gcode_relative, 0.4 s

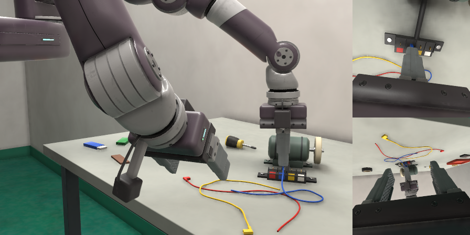R 506 -94 918, 16 76 -63, -98 18 -3, 70. L 622 222 846, 5 -1 -100, 100 -1 5, 0. Camera 637 -618 1089, -29 94 -18, 95 30 0

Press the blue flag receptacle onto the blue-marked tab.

T1 G91 G1 X0.6 Y0.0 Z-0.3
T2 G91 G1 X-0.8 Y0.0 Z-0.8
